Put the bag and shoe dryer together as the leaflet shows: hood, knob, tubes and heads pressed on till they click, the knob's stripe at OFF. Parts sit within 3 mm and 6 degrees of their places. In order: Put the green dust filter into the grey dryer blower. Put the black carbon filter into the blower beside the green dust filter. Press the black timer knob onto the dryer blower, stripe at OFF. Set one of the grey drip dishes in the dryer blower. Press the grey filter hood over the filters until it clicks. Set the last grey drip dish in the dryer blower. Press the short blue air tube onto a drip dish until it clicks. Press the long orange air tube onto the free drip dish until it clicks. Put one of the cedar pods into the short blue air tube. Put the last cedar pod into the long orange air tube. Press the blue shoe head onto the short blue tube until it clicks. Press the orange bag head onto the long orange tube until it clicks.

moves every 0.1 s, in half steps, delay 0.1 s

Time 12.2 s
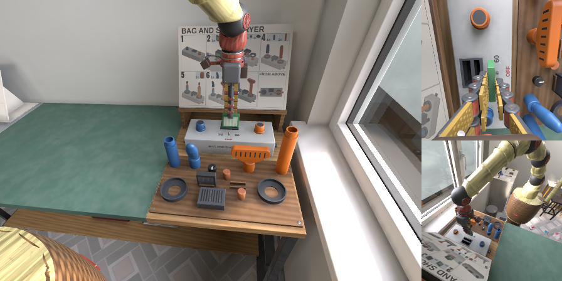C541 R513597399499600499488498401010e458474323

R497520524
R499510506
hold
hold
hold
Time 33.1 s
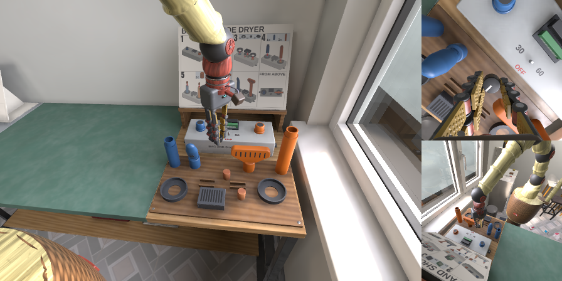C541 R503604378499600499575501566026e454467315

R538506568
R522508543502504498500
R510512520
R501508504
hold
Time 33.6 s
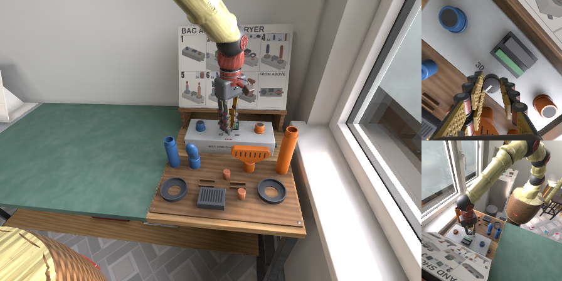C541 R512608393500600499578501562026e459479324

hold
hold
hold
R498500498
R498502498
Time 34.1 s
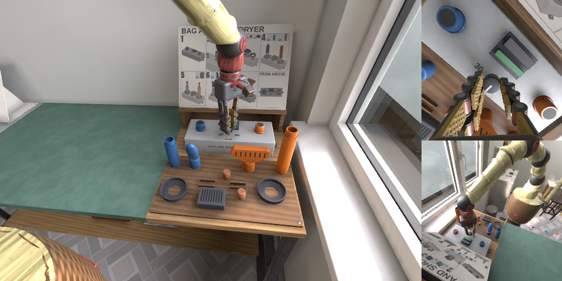C541 R512608393500600500578500562026e459479324

R499504496
R500504498
R500504498
R500502498
hold
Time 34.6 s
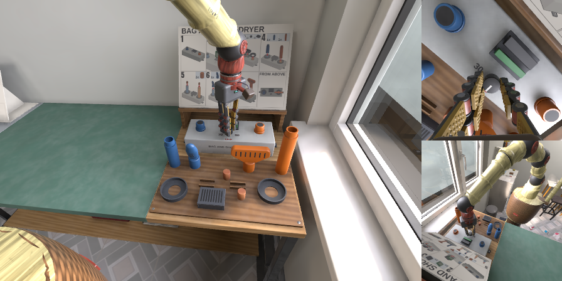C541 R512610393500600499578501562026e459480325

R500498502
R498498502
R496498501
R496498499502500498500
R498498498
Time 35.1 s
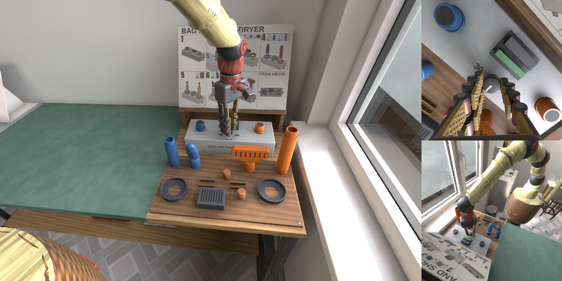C541 R512610393500600499578501562026e459480325

hold
R500498498
R500498498
R500498500
R498500500
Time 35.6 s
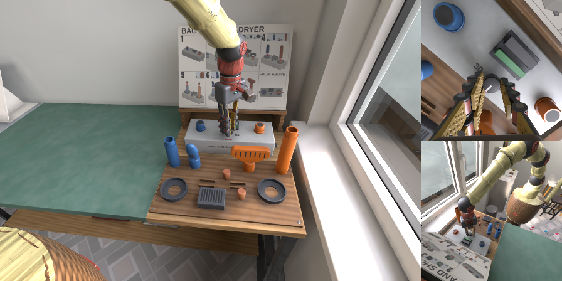C541 R512611393500600500578500562026e459480324

R498504500
R498504500
R498504500
R498506500
R498504500
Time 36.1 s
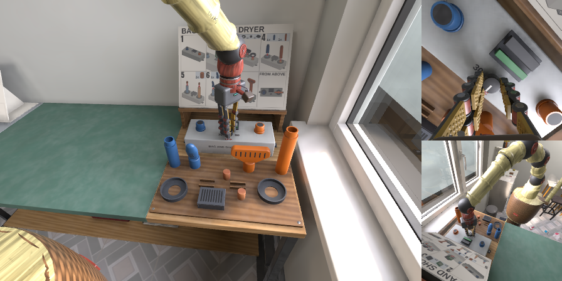C541 R512612393500600500578500562026e459481325

R498506500
R498510498
R498512498
R498516498
R498520498
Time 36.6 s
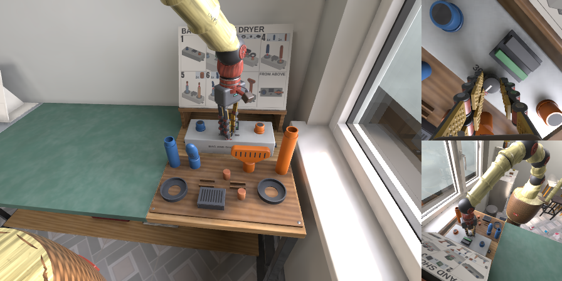C541 R512613393500600500578500562026e460481325

R498524498
R500498500
R500496500
hold
hold
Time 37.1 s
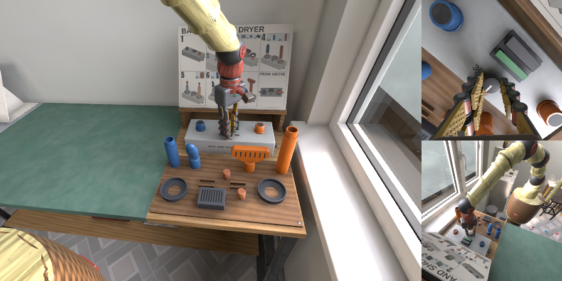C541 R512613393500600500578500562026e460482325

hold
hold
R500492500
R500490500
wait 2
R498496498
hold
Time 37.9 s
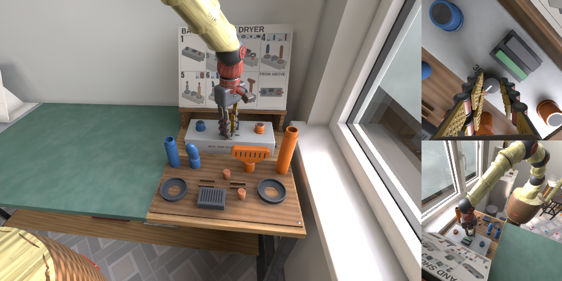C541 R512613393500600500578500562026e459481325

hold
hold
R498496498500500500512
hold
hold
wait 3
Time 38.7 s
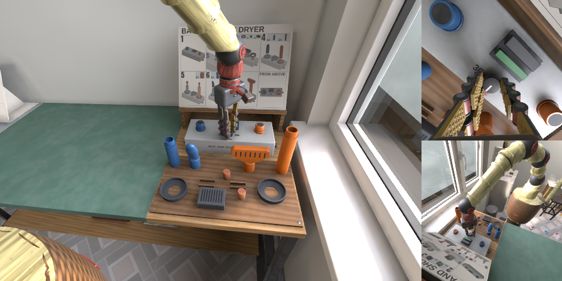C541 R512613393501600500578499562030e459481325

hold
hold
R498490498
R498476500
R503460494500500500540
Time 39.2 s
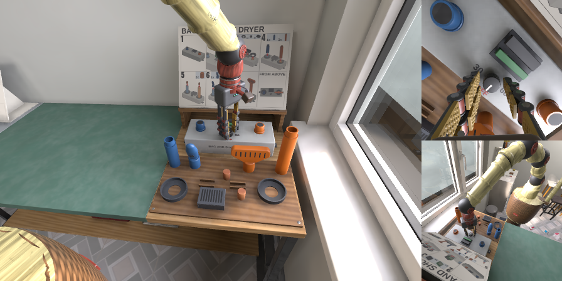C541 R512612393500600500578500562038e459481325

R513444476500500500540
R526436452500500500540
R538436430500500500540
R545442415500500500540
R548446410500500500540
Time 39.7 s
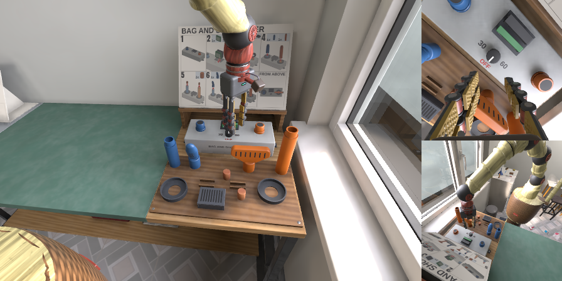C541 R518599383501600500578499563046e459471317

R548446412498500500540
R547446414498500502540
R547446414498500502537
R548448412
R546460413
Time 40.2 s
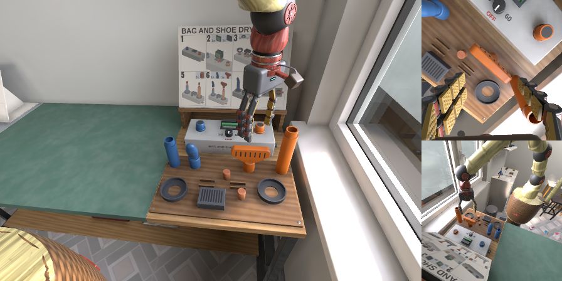C541 R531586360500600501578500563090e462461303

R543494417
R538536430
R525576454
R513598476
R505608487
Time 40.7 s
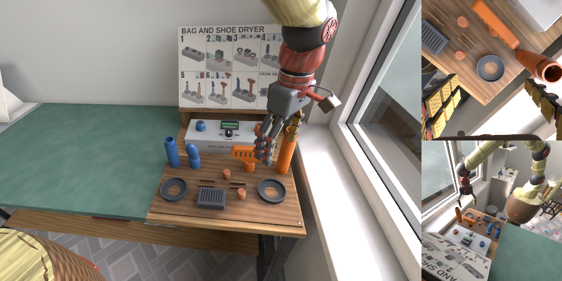C541 R540593343499600500578500563104e467462295

R502606488
R502598490501500496500
R502580492
R499556494
R498530498
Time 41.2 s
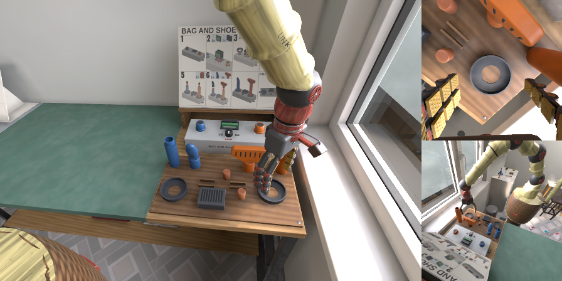C541 R542618341500600500578500563104e476475299

hold
hold
R496496499
hold
hold
hold
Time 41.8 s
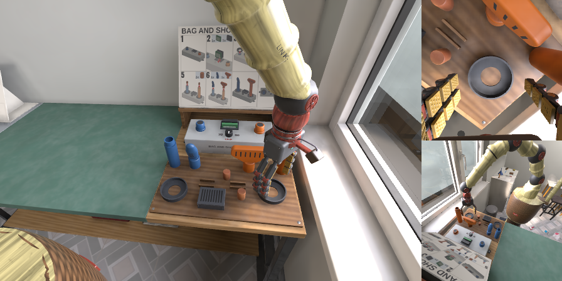C541 R542621341501600500578499563104e477477300

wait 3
R496504497
R496514497
R497528495500502502500
R499536496
R498534498
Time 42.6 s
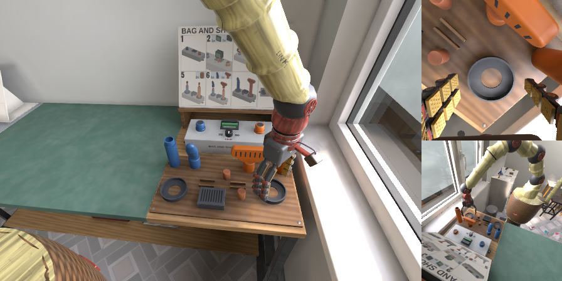C541 R542624340500600500578500562104e479480300

R498522500500500498474
R498508500
R496502497
hold
hold
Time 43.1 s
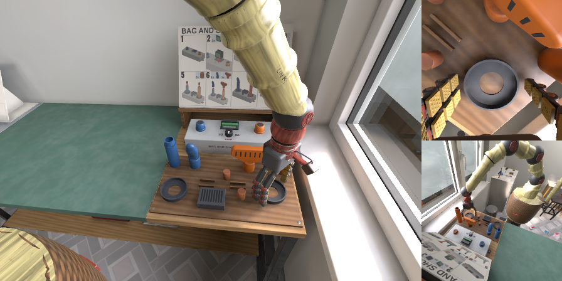C541 R542630340500600500579500562104e480484301

hold
hold
hold
hold
hold
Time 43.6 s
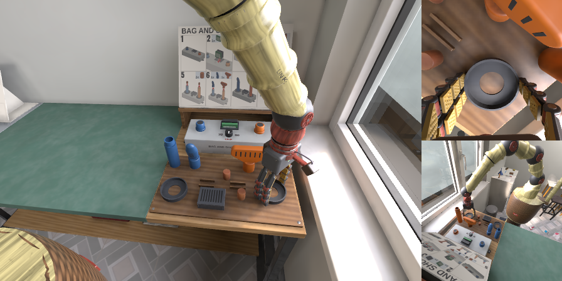C541 R542630340500600500579500562083e480484301

R498482500
R498464500
R498434502
R495412503
R497392507
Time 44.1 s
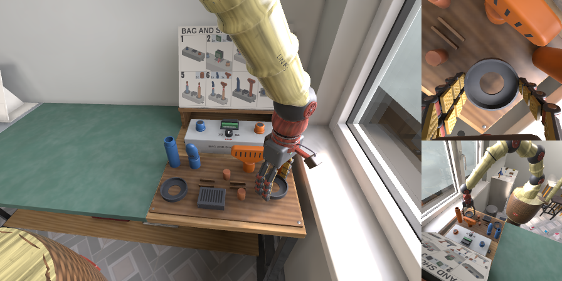C541 R542622340501600500579499562083e478479300

R496382509500500502500
R498378510
R498378512
R496382522
R497390538
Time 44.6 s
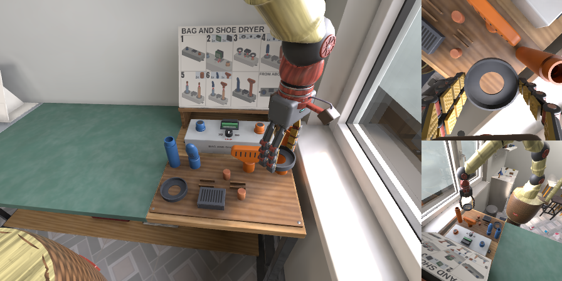C541 R542593343501600500579499562083e469464295

R497422569
R496458595
R494490613
R495506617
R493532607
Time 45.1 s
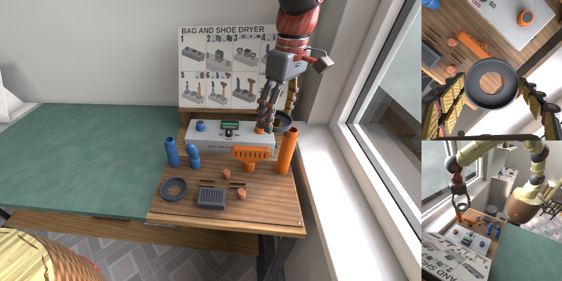C541 R541580364500600499579501562083e467464302

R494556595
R494574584
R496574585
R496570581
R496564573
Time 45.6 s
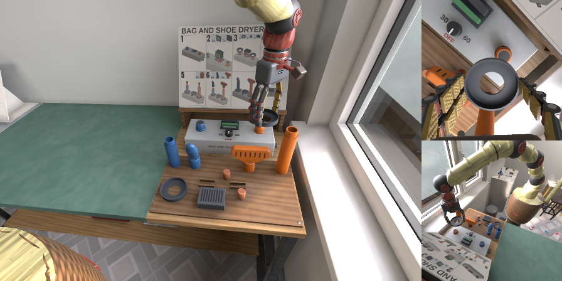C541 R541595388499600499579501562083e471483319

R497548546
R496532522
R497512504
hold
hold
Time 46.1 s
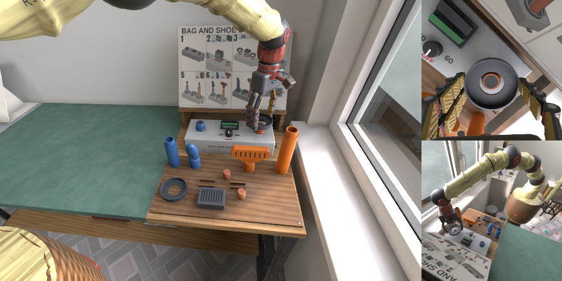C541 R541605397500600500579500562083e473495326

hold
hold
hold
hold
R496498497
R496502497
